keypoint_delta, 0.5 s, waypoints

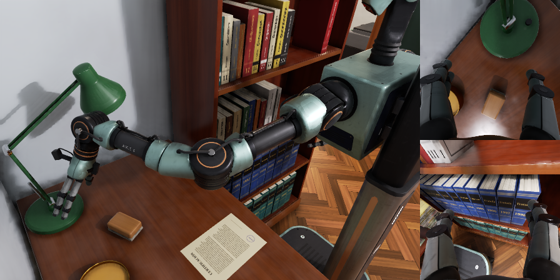R 531 806 1142, -78 45 44, 54 11 83, 126, tips 0 -75 146, 12 74 147, -12 74 147. L -365 622 578, -34 93 -12, 13 18 97, 126, tips 0 75 145, 12 -74 147, -12 -74 147. Camera 1547, 2 58 81, 100 -3 0

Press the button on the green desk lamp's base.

R500500500500500500500501500 L495563514402458489471467487i500500500m500500500
